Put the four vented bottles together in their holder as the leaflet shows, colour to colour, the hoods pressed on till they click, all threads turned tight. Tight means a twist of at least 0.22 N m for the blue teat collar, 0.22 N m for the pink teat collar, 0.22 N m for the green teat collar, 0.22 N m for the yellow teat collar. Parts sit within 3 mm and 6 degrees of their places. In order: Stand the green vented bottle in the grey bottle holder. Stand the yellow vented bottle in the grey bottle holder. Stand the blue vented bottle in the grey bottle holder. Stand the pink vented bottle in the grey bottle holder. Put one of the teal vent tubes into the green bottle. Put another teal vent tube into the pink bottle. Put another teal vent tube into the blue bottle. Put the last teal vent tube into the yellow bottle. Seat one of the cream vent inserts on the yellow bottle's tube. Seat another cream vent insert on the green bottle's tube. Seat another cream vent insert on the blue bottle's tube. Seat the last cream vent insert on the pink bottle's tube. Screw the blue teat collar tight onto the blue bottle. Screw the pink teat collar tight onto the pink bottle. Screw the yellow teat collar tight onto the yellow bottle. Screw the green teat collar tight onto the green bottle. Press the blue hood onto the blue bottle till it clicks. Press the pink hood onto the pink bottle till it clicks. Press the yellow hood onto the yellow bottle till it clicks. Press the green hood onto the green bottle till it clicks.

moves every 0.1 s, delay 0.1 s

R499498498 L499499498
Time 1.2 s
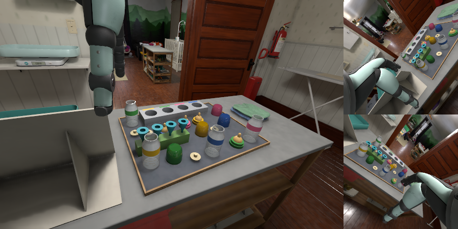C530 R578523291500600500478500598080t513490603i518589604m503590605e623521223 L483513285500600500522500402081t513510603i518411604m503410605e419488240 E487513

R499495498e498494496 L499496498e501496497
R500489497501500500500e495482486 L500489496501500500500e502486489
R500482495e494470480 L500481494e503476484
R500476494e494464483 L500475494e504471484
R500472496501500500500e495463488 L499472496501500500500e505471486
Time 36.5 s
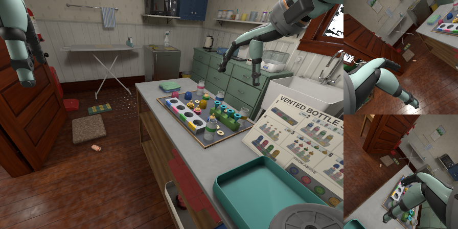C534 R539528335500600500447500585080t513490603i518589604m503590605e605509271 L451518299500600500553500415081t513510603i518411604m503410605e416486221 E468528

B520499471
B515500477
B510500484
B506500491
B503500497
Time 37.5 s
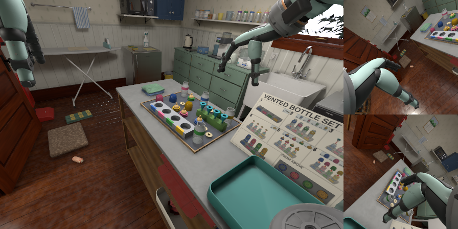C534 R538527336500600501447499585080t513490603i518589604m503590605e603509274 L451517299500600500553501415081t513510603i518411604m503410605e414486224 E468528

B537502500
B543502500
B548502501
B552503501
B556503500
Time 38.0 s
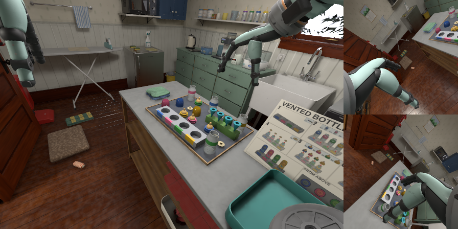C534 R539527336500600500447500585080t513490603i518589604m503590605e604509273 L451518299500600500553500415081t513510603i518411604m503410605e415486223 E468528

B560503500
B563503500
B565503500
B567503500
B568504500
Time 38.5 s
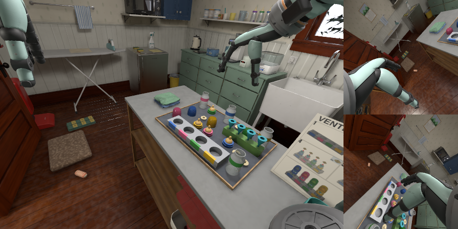C534 R539528336500600500447500585080t513490603i518589604m503590605e604509272 L451518299500600500553500415081t513510603i518411604m503410605e415486223 E468528

B568504500
B567503500
B566503500
B565504501
B562503501
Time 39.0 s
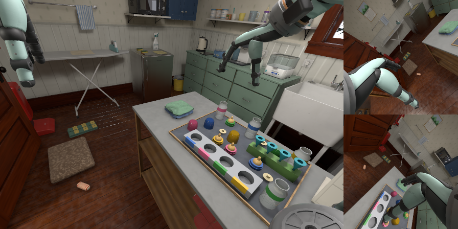C534 R539528336500600500447500585080t513490603i518589604m503590605e605509271 L451518299500600500553500415081t513510603i518411604m503410605e416486222 E468528

B559503500
B555503500
B551502500
B546502500
B540502500
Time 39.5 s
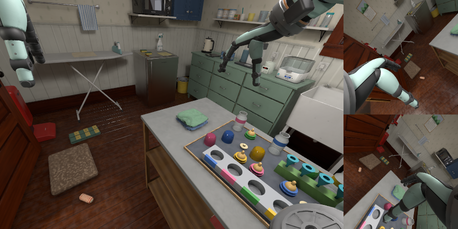C534 R539527335500600500447500585080t513490603i518589604m503590605e605509271 L451518299500600500553500415081t513510603i518411604m503410605e416486221 E468528

B535502500
B529502500
B522501500
B515501500
B509501500
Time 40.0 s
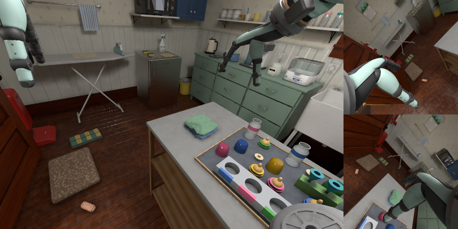C534 R539527335500600500447500585080t513490603i518589604m503590605e605509270 L451518299500600500553500415081t513510603i518411604m503410605e416486221 E468528

B503500499
B500500495
B501501488
B502502481
B502503475
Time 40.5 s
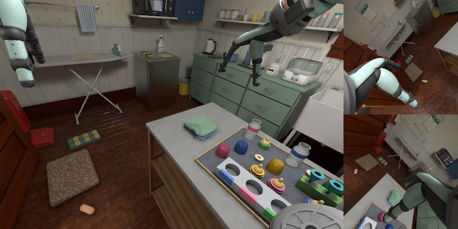C534 R539527335500600501447499585080t513490603i518589604m503590605e604509272 L451517299500600500553500415081t513510603i518411604m503410605e415486222 E468528

B503504468
B504504461
B505505455
B506506449
B506506444
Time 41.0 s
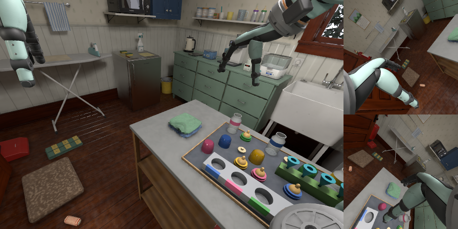C534 R539527336500600500447500585080t513490603i518589604m503590605e605509272 L451518299500600500553500415081t513510603i518411604m503410605e415486222 E468528

B507506439
B507507434
B508507431
B508508427
B508508424
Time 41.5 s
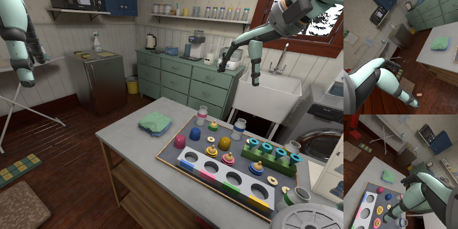C534 R539528336500600500447500585080t513490603i518589604m503590605e605509272 L451518299500600500553500415081t513510603i518411604m503410605e415486222 E468528

B509508421
B509509420
B509509419
B509508418
B509508418
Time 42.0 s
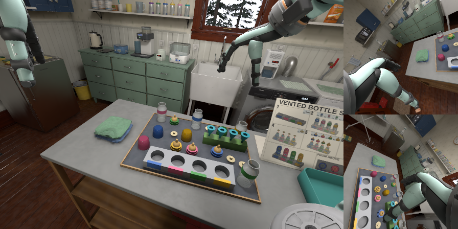C534 R539528336500600500447500585080t513490603i518589604m503590605e605509272 L451518299500600500553500415081t513510603i518411604m503410605e415486222 E468528

B509509419
B509509420
B509508421
B509508423
B508508427
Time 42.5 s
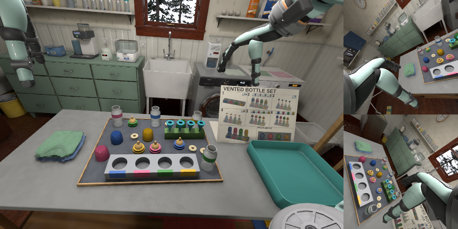C534 R539527336500600500447500585080t513490603i518589604m503590605e605509272 L451518299500600500553500415081t513510603i518411604m503410605e415486222 E468528

B508508430
B508507434
B507506438
B506506443
B505506449
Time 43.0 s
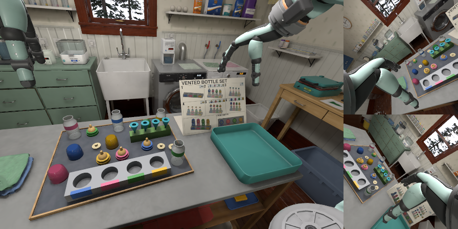C534 R539527336500600500447500585080t513490603i518589604m503590605e605509272 L451518299500600500553500415081t513510603i518411604m503410605e416486222 E468528

B505505454
B504504460
B504504467
B503503474
B502502480
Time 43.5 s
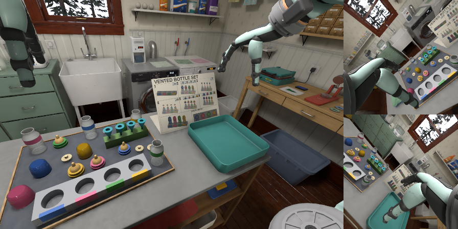C534 R539527336500600500447500585080t513490603i518589604m503590605e604509272 L451518299500600500553500415081t513510603i518411604m503410605e415486222 E468528

B501501486
hold
hold
hold
hold
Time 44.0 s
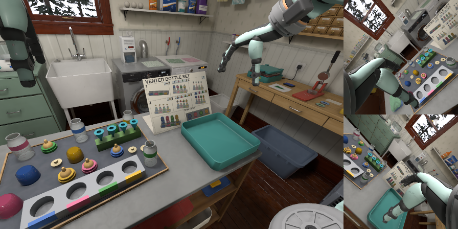C534 R539528336500600500447500585080t513490603i518589604m503590605e604509272 L451518299500600500553500415081t513510603i518411604m503410605e415486222 E468528

hold
B506501498
B519502494
B534504490
B543505487
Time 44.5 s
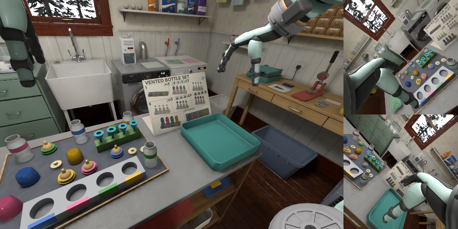C533 R538527336499600501447499585080t513490603i518589604m503590605e603509274 L451517299499600501553501415081t513510603i518411604m503410605e414486225 E468528

B545505486
B539504488
B527503492
hold
hold
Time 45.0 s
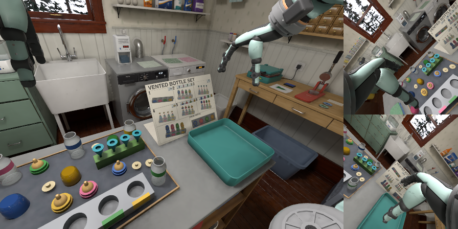C534 R539528335501600499448501585080t513490603i518589604m503590605e607509268 L452518299501600499553499415081t513510603i518411604m503410605e418485219 E468528

hold
hold
hold
hold
hold
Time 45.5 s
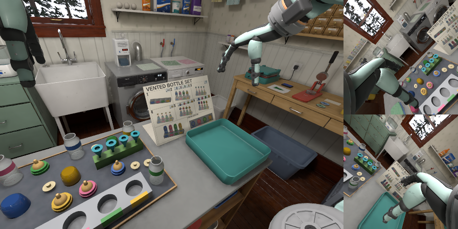C534 R538527336500600501447499585080t513490603i518589604m503590605e603509273 L451518299500600500553500415081t513510603i518411604m503410605e414486224 E468528

hold
hold
hold
R499500499 L499500499
R497506502e497503500 L497507502e499506502
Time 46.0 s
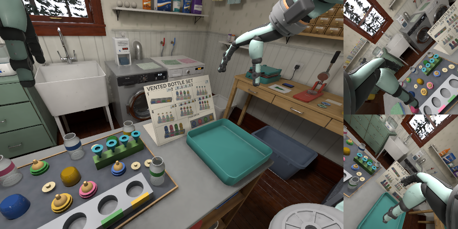C534 R539527336500600501447499585080t513490603i518589604m503590605e604509272 L451517299500600500553500415081t513510603i518411604m503410605e415486222 E468528

R497513502e495509497 L497514502e499513503
R499515500e495515496 L498516500e499517502
R500510497500500500500e496514495 L500511497e500513500
R501503495 L502502495e502505498
R502497495 L502497495
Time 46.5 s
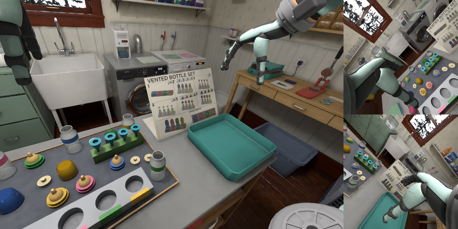C535 R541527333500600500447500585080t513490603i518589604m503590605e605507266 L453517296500600500553500415081t513510603i518411604m503410605e417485219 E468528

L501497496
hold
hold
E501501
E516508
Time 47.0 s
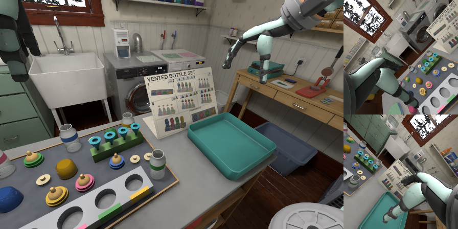C535 R541526332500600500448500585080t513490603i518589604m503590605e605507266 L453516296500600500553500415081t513510603i518411604m503410605e417484219 E468528

E545522
E578537
E602548
E608551
E594545
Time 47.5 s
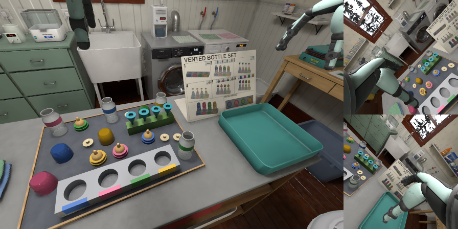C544 R568523318500600500473500596080t513490603i518589604m503590605e612503236 L474513306500600500527500404081t513510603i518411604m503410605e418480242 E484536

E562530
hold
hold
hold
hold
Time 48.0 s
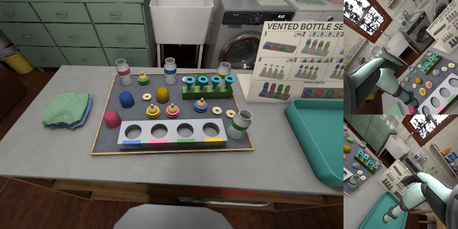C554 R594519292500600500505500600080t513490603i518589604m503590605e609500201 L501509312500600500495500400081t513510603i518411604m503410605e428477269 E503545

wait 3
R499501500500499500500
R499507504500496501500
R499517511500492502500e519515515
R495528519500488503500e529525526
R487537526499483504500e532531536
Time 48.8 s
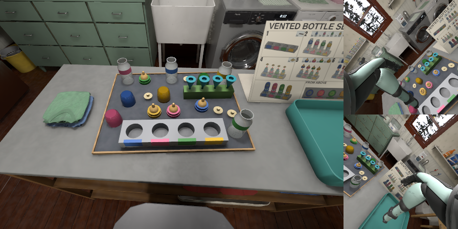C554 R595523294498600500499500600080t513490603i518589604m503590605e613503204 L502509312500600500494500400081t513510603i518411604m503410605e428477270 E503545

R475542530499478503500e530534547
R461543531500474501500e525536555
R449541529501472499500e516533560
R441536523502472499500e506528561
R440529515503474498500e499522555
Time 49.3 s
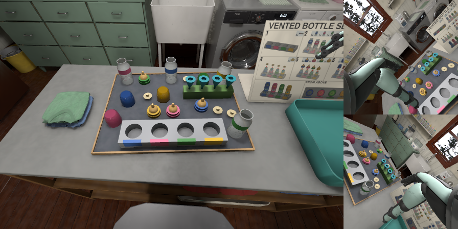C554 R578547310496600497457501590080t513490603i518589604m503590605e627521230 L502509312500600500494500400081t513510603i518411604m503410605e428477269 E503545

R448521508504478498500e494516545
R462514503503484498500e493509532
R479507500502491499500e494506520
R492501499
hold
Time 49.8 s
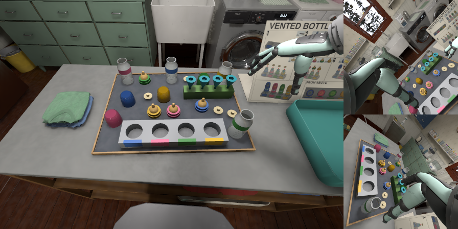C554 R555558315500600500428500569080t513490603i518589604m503590605e625529252 L502509312500600500494500400081t513510603i518411604m503410605e428477269 E503545

hold
hold
hold
hold
R498497498
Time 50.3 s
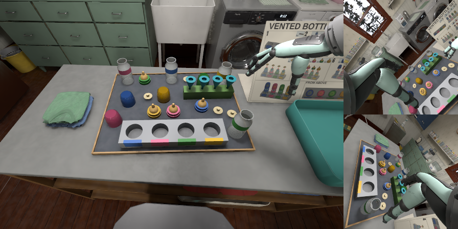C554 R554558316500600500428500569080t513490603i518589604m503590605e625529252 L502509312500600500494500400081t513510603i518411604m503410605e428477269 E503545

hold
hold
hold
R499508499t500503501i500497501m500497500
R499519499t500509501i500491501m500491500
R499529499t500512501i500489501m500488500
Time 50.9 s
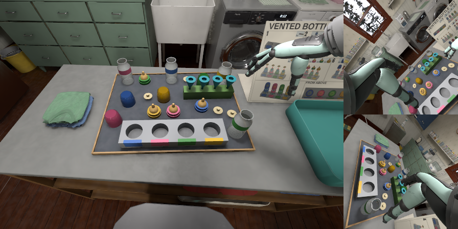C554 R554560315500600500428500569080t513490603i518589604m503589605e625530252 L502509312500600500494500400081t513510603i518411604m503410605e428477269 E503545

R499535499t500512500i500488500m500488500
R499535499t500505500i500498500m500499500
R498532499t501519500i500488501m500494500
R498523499t500502500i500498500m500497500
R499514498t500514499i500491500m500494500
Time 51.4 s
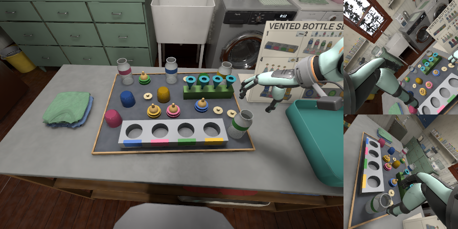C554 R554578315500600500428500569059t513505605i518576606m503578605e626536252 L502509312500600500494500400081t513510603i518411604m503410605e428477269 E503545

R499506498t499494499i500503499m500499500
hold
Rt500492500
hold
R499500500
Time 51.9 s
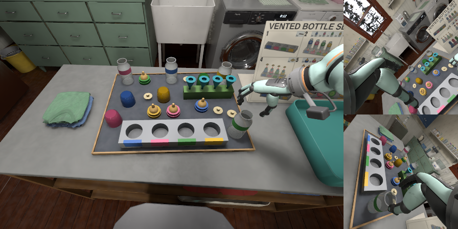C554 R554583315500600500428500569054t512507604i518573605m503574605e627538252 L502509312500600500494500400081t513510603i518411604m503410605e428477269 E503545

R499507500
R499515500
R499518500
R499516499
R499511499
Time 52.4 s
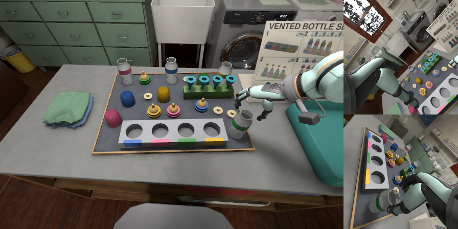C554 R554589316500600500428500569056t513505604i518574605m503574605e627541252 L502509312500600500494500400081t513510603i518411604m503410605e428477269 E503545

R499506499
R499502499
hold
hold
Rt500504500i500497500m500497500
Rt500509500i500492500m500492500
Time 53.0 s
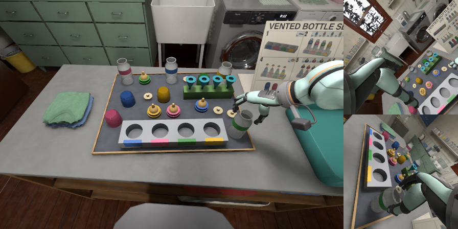C554 R554593316500600500428500569056t513505604i518574605m503574605e627543253 L502509312500600500494500400081t513510603i518411604m503410605e428477269 E503545

Rt500513500i500488500m500488500
Rt500512500i500488500m500488500
Rt500510500i500489500m500489500
Rt500502500i500498500m500500499
Rt501509498i500496499m500500499
Rt501517496i499493498m500499498
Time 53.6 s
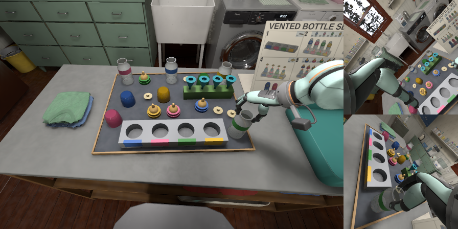C554 R554593316500600500428500569036t513514605i518563606m503562606e627543253 L502509312500600500494500400081t513510603i518411604m503410605e428477269 E503545

R499498499i499491498m500497499
R499495499500499499500t501516496i499487497m500493498
R499491499500497499500t501515497
R499483499500494500500
R498475499500491500500t501516497m501494499
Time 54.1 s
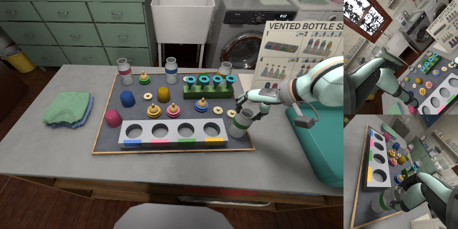C554 R554590316501600500425500566034t513516604i518563605m503563605e627542253 L502509312500600500494500400081t513510603i518411604m503410605e428477269 E503545

R495466499500490500500
R489462498500490500500
R473470497500490500500
R457482497499491500500
R449491497500491500500
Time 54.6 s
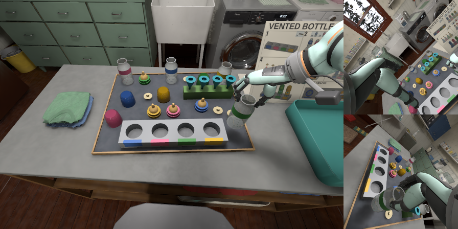C554 R546575315500600500414500551034t513516604i518562605m503562605e624538258 L502509312500600500494500400081t513510603i518411604m503410605e428477269 E503545

R446496497500490500500e475505541
R447501496500490500500
R449504495500490501500
R455506496500490501500
R464507497501491501500
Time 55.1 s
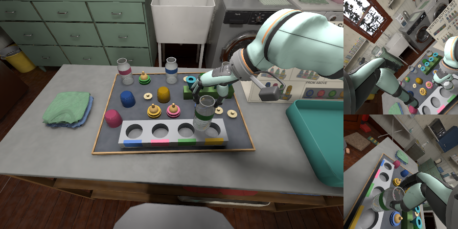C554 R518575313501600499406501534034t513516604i518562605m503562605e609541280 L502509312500600500494500400081t513510603i518411604m503410605e428477269 E503545

R476507497501492501500
R487507498500494501500
R494504499
hold
R500499498501500500500
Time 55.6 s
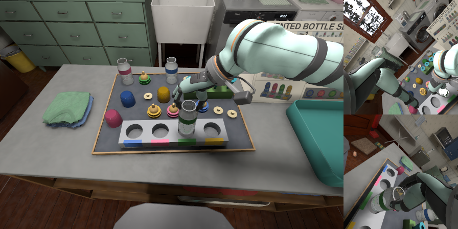C554 R508579313500600500403500524034t513516604i518562605m503562605e600545288 L502509312500600500494500400081t513510603i518411604m503410605e428477269 E503545

hold
hold
R505503498502500506500
R511508497504500512500
R509508497503500509500
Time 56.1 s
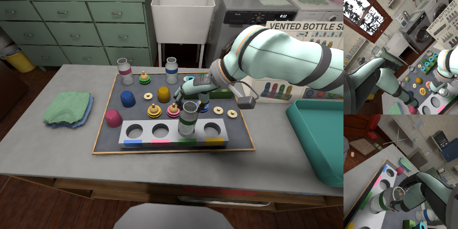C554 R510580312494600502403493524034t513516604i518562605m503562605e603547286 L502509312500600500494500400081t513510603i518411604m503410605e429477269 E503545

R503506498
R500503498
R501502499
R500502499500500498500
R499502499499500497500
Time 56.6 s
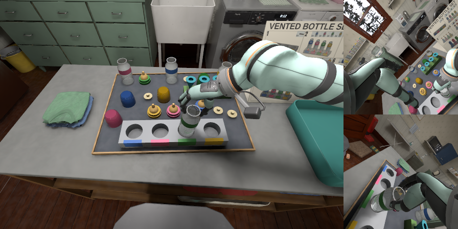C554 R512583312489599504403488523034t513516604i518562605m503562605e607553282 L502509312500600500494500400081t513510603i518411604m503410605e428477269 E503545

R495504500499500495500
R492507501499500494500
R492510501499500494500
R493513500499500494500
R495511499
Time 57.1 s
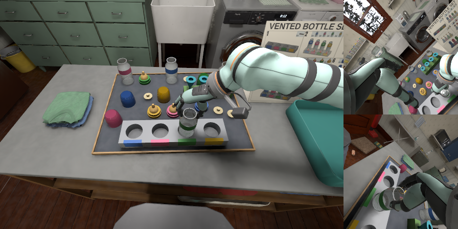C554 R509588313499600502403498523034t513516604i518562605m503562605e603552286 L502509312500600500494500400081t513510603i518411604m503410605e428477269 E503545

R498508499500500499500
hold
R500500499
hold
hold
R500499499t501513497i500492498m500496499
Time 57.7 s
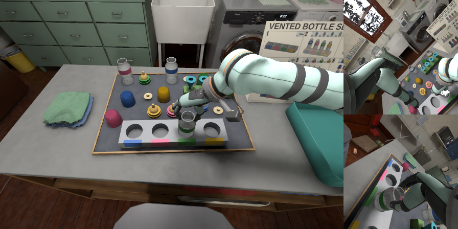C554 R509592313501600501403500523034t512516604i518562605m503562605e601554287 L502509312500600500494500400081t513510603i518411604m503410605e428477269 E503545

R500498499t500505500i500497500m500499500
Rt500499500i500501500m500501500
R499497499t500499500i500501500m500501500
R499494499500503500500t500498500i500502500m500502500
R500489500500507500500t500498500i500502500m500503500
R503482504500512500500t500494500i500506500m500506500
